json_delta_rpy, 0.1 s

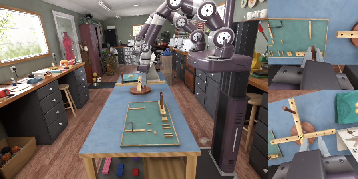R 544 -306 237, 18 0 -98, 0 -100 0, 32. L 479 122 189, 9 -1 -100, -17 -98 -1, 15. Base. Camera 466 1060 484, 8 -94 -34, -100 -6 -7

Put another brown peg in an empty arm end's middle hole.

{"right": {"position": {"x": -0.7, "y": -0.8, "z": -0.2}}, "left": {"position": {"x": 10.9, "y": -23.5, "z": 0.0}, "rotation": {"roll": 0.2, "pitch": 0.0, "yaw": -2.5}, "grip": 0.00}}
